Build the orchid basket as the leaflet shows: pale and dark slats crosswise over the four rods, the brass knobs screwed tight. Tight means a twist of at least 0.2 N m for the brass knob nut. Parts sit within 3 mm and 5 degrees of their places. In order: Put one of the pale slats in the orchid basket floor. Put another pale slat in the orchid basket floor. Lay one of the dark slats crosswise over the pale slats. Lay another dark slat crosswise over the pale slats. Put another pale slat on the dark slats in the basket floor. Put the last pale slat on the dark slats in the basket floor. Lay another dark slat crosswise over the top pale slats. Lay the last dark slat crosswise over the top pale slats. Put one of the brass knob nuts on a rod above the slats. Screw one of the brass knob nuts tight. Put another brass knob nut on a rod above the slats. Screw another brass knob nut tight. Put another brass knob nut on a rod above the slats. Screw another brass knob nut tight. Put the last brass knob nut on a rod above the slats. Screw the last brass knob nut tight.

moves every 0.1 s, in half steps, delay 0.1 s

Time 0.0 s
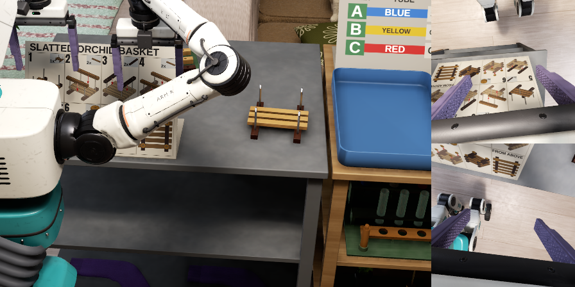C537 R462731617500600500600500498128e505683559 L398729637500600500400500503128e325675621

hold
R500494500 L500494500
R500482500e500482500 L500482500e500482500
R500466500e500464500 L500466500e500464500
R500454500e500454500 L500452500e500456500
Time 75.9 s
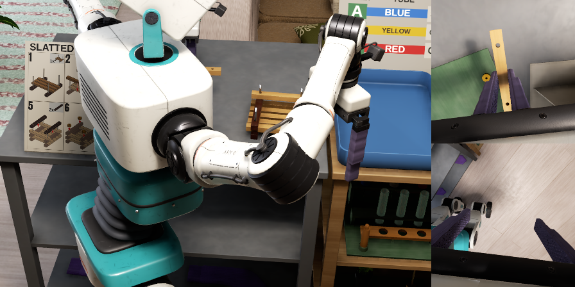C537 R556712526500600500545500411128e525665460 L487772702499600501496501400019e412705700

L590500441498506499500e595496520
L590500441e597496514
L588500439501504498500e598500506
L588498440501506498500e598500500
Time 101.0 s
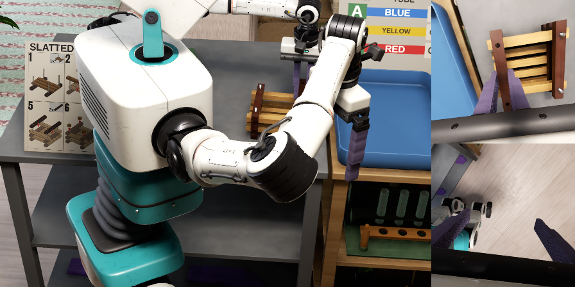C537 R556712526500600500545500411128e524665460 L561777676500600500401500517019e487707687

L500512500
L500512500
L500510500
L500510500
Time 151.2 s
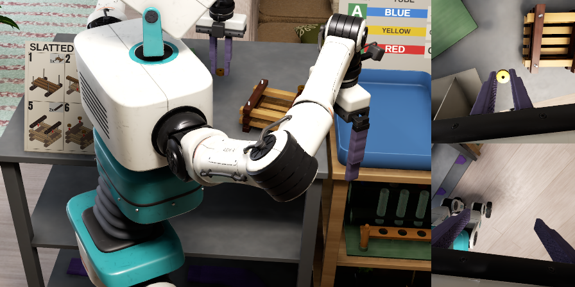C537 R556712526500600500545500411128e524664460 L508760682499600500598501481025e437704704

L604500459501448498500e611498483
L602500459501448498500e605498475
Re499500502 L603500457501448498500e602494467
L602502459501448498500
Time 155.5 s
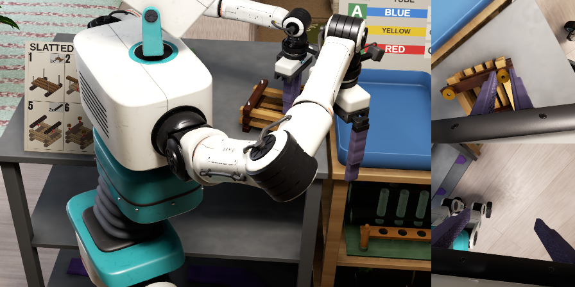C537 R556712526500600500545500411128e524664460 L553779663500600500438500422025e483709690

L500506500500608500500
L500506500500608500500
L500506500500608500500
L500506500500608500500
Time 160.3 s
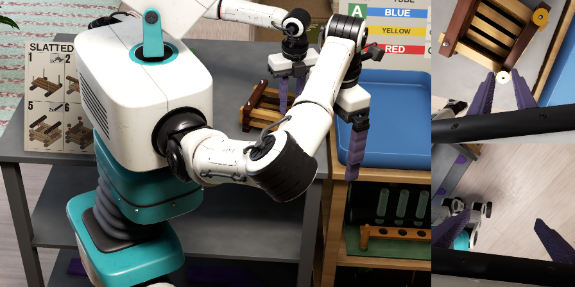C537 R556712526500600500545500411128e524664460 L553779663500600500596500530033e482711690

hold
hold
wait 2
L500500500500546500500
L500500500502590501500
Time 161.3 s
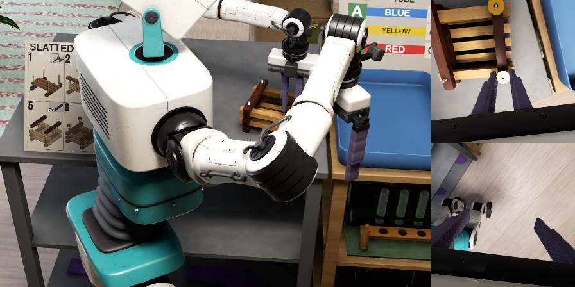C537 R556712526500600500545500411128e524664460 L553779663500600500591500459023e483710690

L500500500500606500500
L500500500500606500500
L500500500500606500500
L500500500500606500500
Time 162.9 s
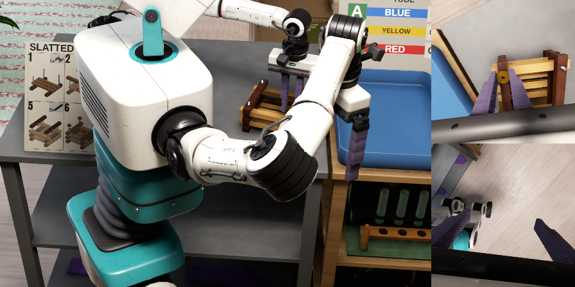C537 R556712526500600500545500411128e524664460 L553779663500600500410500543023e483708690

L500500500500606500500
L500500500500606500500
L500500500500606500500
L500500500500598500510
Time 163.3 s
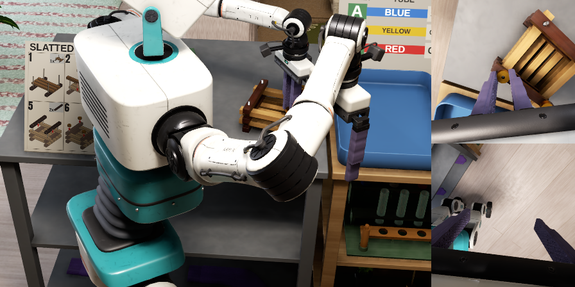C537 R556712526500600500545500411128e524664460 L553779663500600500467500595023e483708690

L500500500500560500500
L500498500500522500500
hold
L500500500500492500500
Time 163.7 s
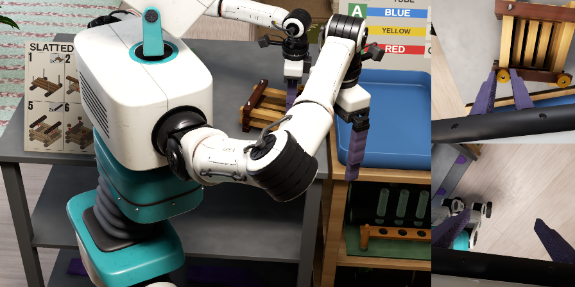C537 R556712526500600500545500411128e524664460 L553779663500600500514500599033e483708690

L500502500500456500500
L500500500500416500500
L500500500500398500500
L500500500498396499500e499496502
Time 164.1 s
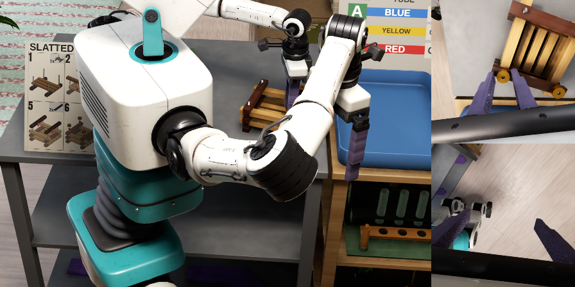C537 R556712526500600500545500411128e524664460 L553779663500600500482500598033e483708690

L500500500498396499500
L500498500500396500500
L501500498500396500500
L500502500500396500500
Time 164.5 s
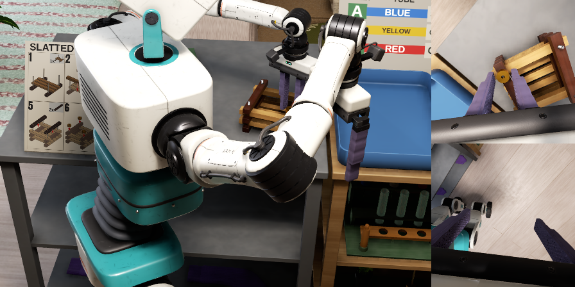C537 R556712526500600500545500411128e524664460 L553779663500600500418500557033e483708690

L500500500500396500500
L500500500500396500500
L500500500500396500500
L500500500500396500500
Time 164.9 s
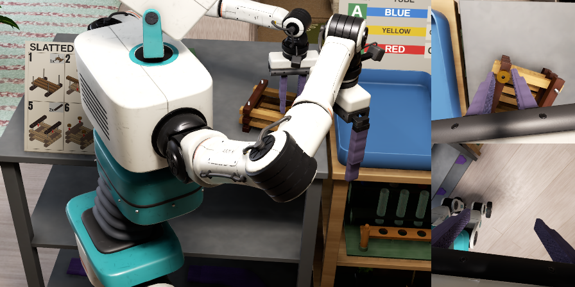C537 R556712526500600500545500411128e524664460 L553779663500600500402500482033e483709690

L500500500500396500500
L500500500498396499500
L500500500498396499500e499494502
L500500500500396500500
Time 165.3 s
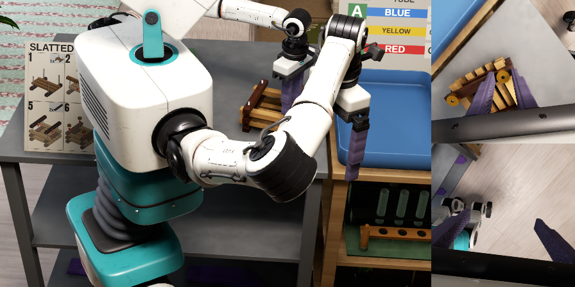C537 R556712526500600500545500411128e524664460 L553779663500600500443500418033e483709690

L500498500502396501500
L500500500500396500500
L500502500500396500500
L499500502500396500500
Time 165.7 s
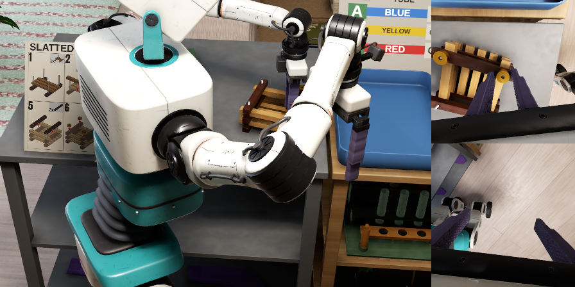C537 R556712526500600500545500411128e524665461 L553779663500600500518500402033e483709690

L500500500500396500500
L500500500500396500500
L500500500500396500500
L500500500500396500500
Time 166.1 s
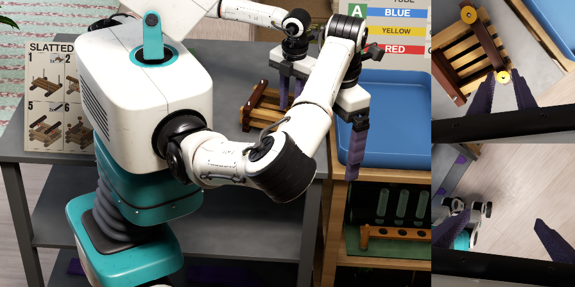C537 R556712526500600500545500411128e524665461 L553779663500600500582500443033e483710690

L500500500500396500500
L500500500500396500500
L500500500500396500500
L500500500500402500500
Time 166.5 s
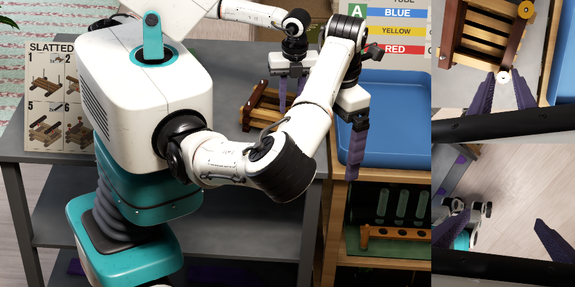C537 R556712526500600500545500411128e524665461 L553779663500600500598500518033e483710690

L500500500499440502500
L500500500499478502500
hold
L500500500500502500467
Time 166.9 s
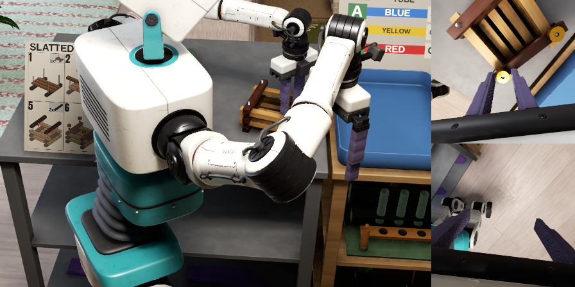C537 R556712526500600500545500411128e524665461 L553779663500600500580500560033e483711690

hold
hold
hold
hold
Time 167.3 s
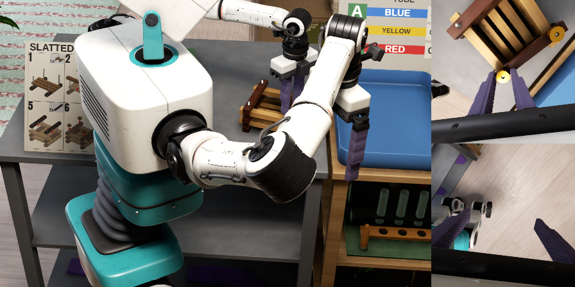C537 R556712526500600500545500411128e524665461 L553779663500600500580500560024e483711690

hold
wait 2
L500500500500542500500
L500500500500586500500
L500500500500602500500
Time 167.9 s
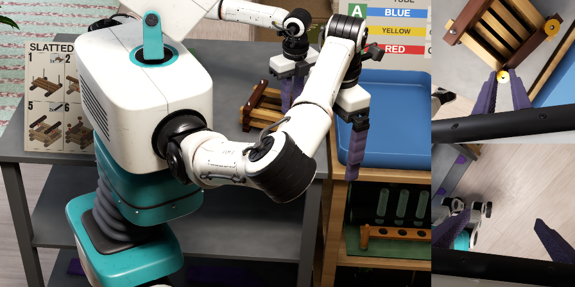C537 R556712526500600500545500411128e524665461 L553779663500600500591500541023e483711690

L500500500501604498500
L500500500501604498500
L500500500500604500500
L500500500500604500500
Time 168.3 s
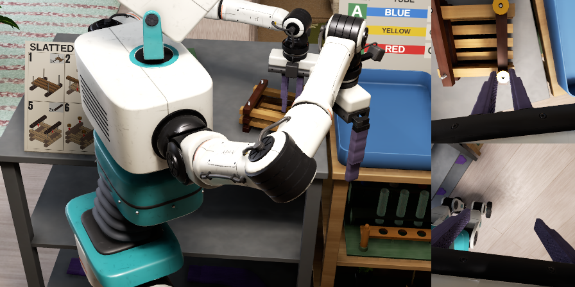C537 R556712526500600500545500411128e524665461 L553779663500600500594500465023e483711690

L500500500500604500500
L500500500500604500500
L500500500500604500500
L500500500500604500500
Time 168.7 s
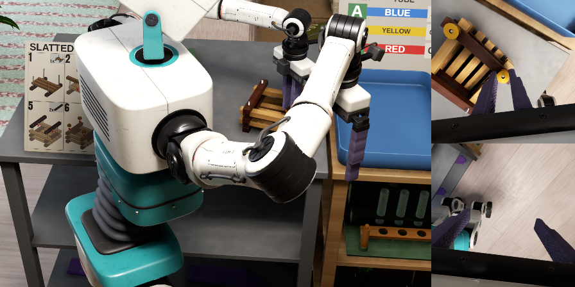C537 R556712526500600500545500411128e524665461 L553779663500600500542500409023e483710690

L500500500500604500500
L500500500500604500500
L500500500500604500500
L500500500500604500500
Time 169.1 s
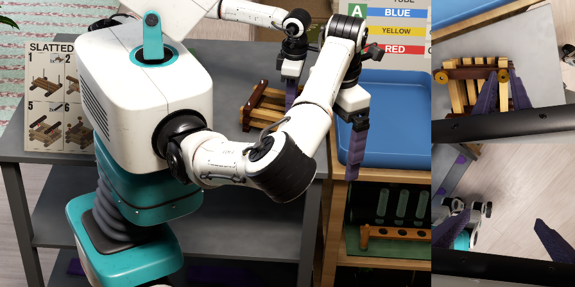C537 R556712526500600500545500411128e524665461 L553779663500600500466500406023e483710690

L500500500500604500500e500494500
L500500500500604500500
L500500500500604500500
L500500500500604500500
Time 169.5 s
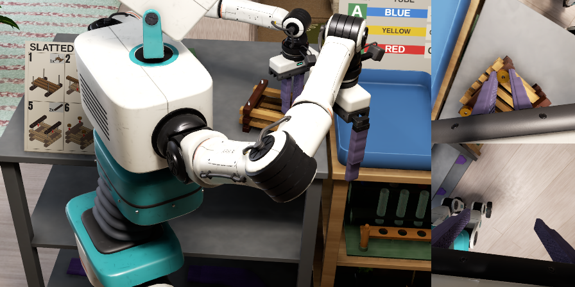C537 R556712526500600500545500411128e524664461 L553779663500600500409500458023e483709690

L500500500500604500500
L500500500500604500500
L500500500500604500500
L500500500500604500500
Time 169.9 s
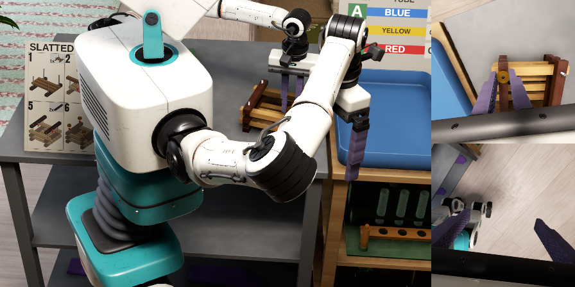C537 R556712526500600500545500411128e524665460 L553779663500600500406500534023e483709690

L500500500500604500500
L500500500500604500500
L500500500500604500500
L500500500500604500500
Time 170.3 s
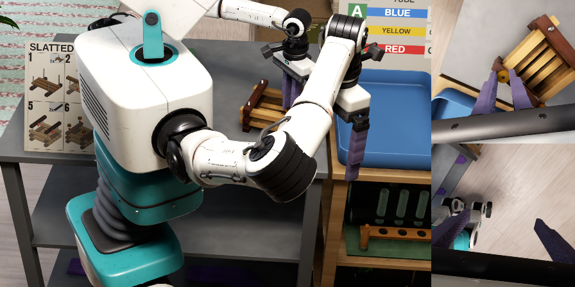C537 R556712526500600500545500411128e524665460 L553779663500600500457500590023e483709690

L500500500500598500510
L500500500500562500500
L500500500500522500500
hold
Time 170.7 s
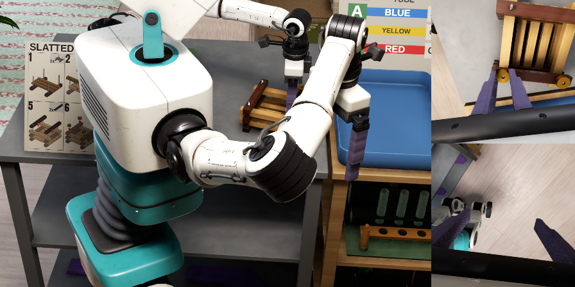C537 R556712526500600500545500411128e524665460 L553779663500600500513500599023e483709690

hold
hold
L500500500500492500500
L500500500500456500500
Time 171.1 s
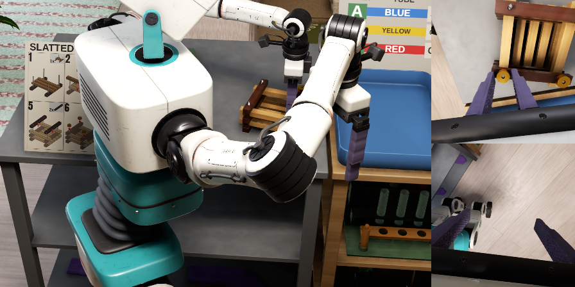C537 R556712526500600500545500411128e524665460 L553779663500600500512500599033e483709690

L500502500500418500500e497496501
L500502500500400500500
L500500500500396500500
L498500499500396500500
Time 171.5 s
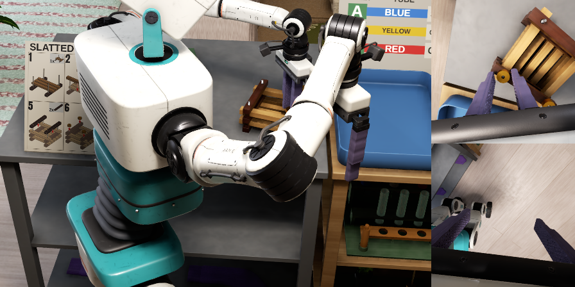C537 R556712526500600500545500411128e524664460 L553779663500600500454500589033e483708690

L500500500500396500500
L500500500500396500500
L500500500500396500500
L500500500500396500500
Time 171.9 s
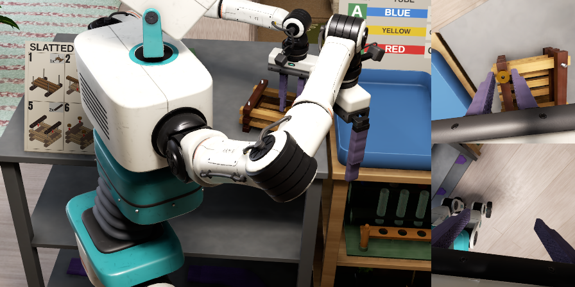C537 R556712526500600500545500411128e524664460 L553779663500600500405500530033e483709690

L500500500498396499500e499496502
L500500500498396499500
L500498500500396500500
L500498500500396500500
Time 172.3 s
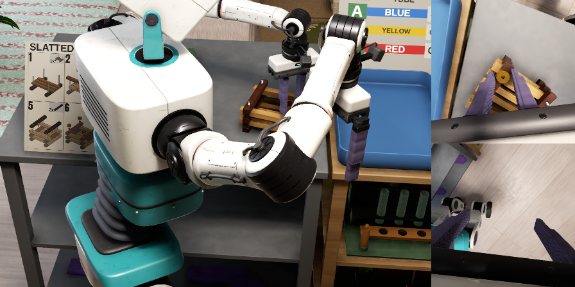C537 R556712526500600500545500411128e524665461 L553779663500600500411500454033e483709690

L500502500500396500500
L500502500500396500500
L500500500500396500500
L500498500500396500500
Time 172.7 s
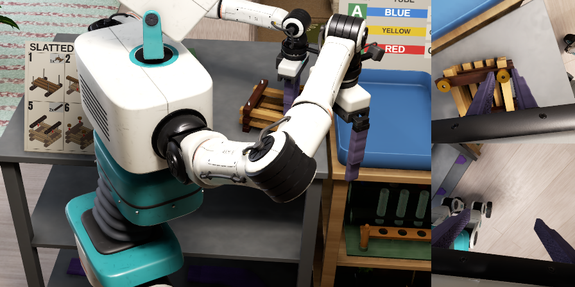C537 R556712526500600500545500411128e524665461 L553779663500600500470500405033e483710690

L500500500500396500500
L500500500500396500500
L500500500500396500500e500498500
L500500500500396500500
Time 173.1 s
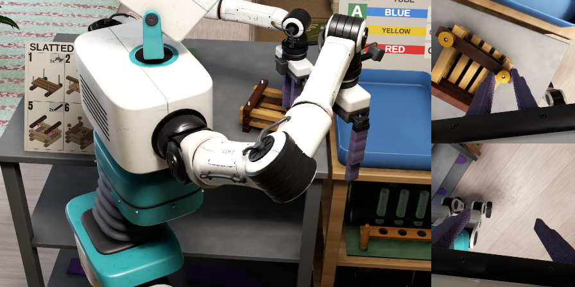C537 R556712526500600500545500411128e524665461 L553779663500600500546500411033e483711690

L500500500500394500500
L500502500500394500500
L500500500500396500500
L500500500500396500500
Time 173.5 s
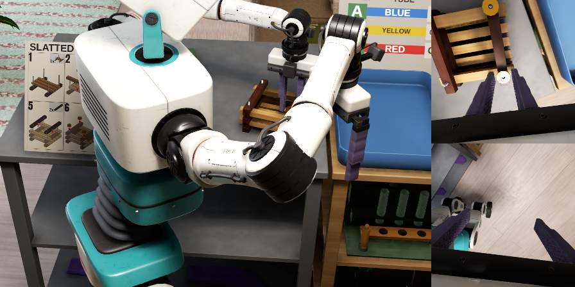C537 R556712526500600500545500411128e524665460 L553779663500600500596500471033e482711690

L500500500500396500500
L500500500499396502500e503496499
L500500500499404502500
L500498500500440500500
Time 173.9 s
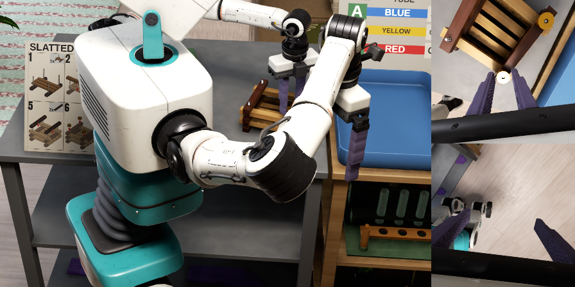C537 R556713526500600500545500411128e524665461 L553779663500600500589500546033e483711690

L498500499500478500500
hold
L500500500500500500467
hold
hold
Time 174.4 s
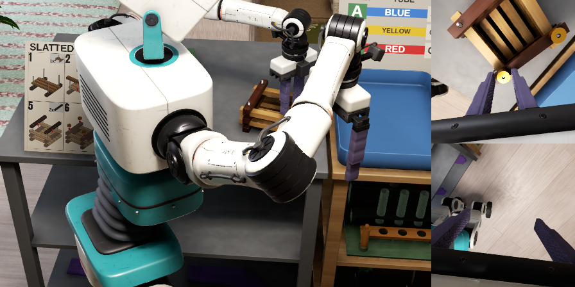C537 R556712526500600500545500411128e524665461 L553779663500600500579500562033e483711690

hold
hold
hold
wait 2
L500502500500544500500
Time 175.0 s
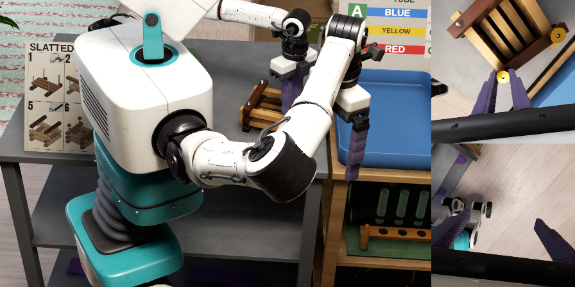C537 R556712526500600500545500411128e524665461 L553779663500600500579500561023e483711690

L500502500500588500500
L500502500500604500500
L500502500500604500500
L500502500500604500500
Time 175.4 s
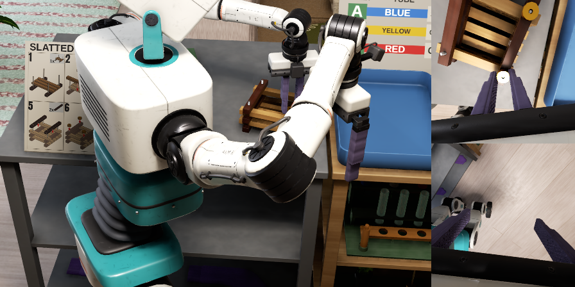C537 R556712526500600500545500411128e524665461 L553779663500600500600500504023e483711690

L500502500500604500500
L500502500500606500500
L500502500500606500500
L500502500500604500500
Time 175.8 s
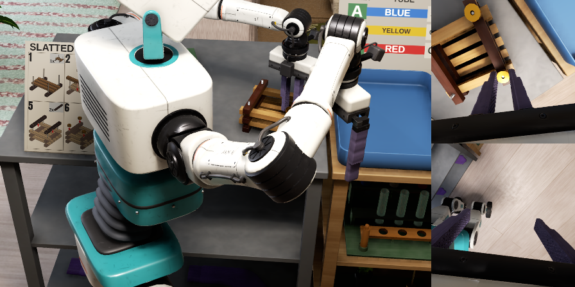C537 R556712526500600500545500411128e524665461 L553779663500600500573500432023e483711690

L500502500501604498500
L500502500501604498500
L500502500500604500500
L500502500500604500500
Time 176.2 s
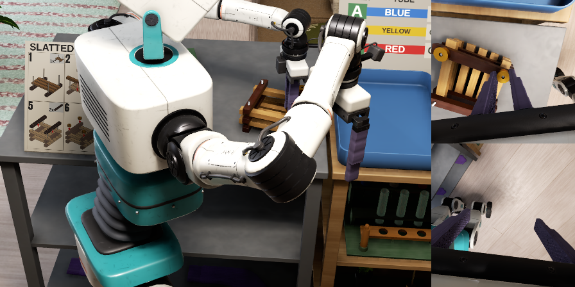C537 R556712526500600500545500411128e524665461 L553779663500600500504500400023e483710690

L500500500500606500500
L500500500500606500500e500494500
L500502500500604500500
L500502500500604500500
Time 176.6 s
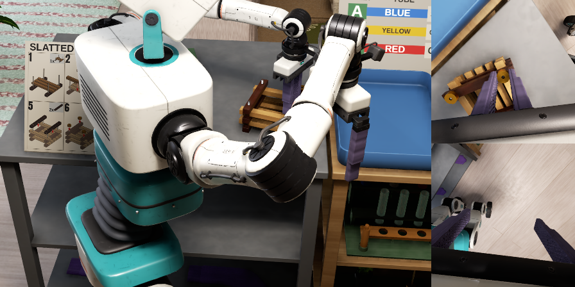C537 R556712526500600500545500411128e524665461 L553779663500600500432500427023e483710690

L500502500500604500500
L500502500500604500500
L500500500500604500500
L500502500500604500500
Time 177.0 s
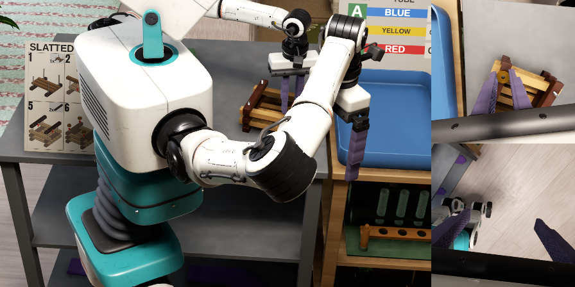C537 R556712526500600500545500411128e524665460 L553779663500600500400500506023e483709690

L500502500500606500500
L500502500500606500500
L500502500500604500500
L500502500500604500500
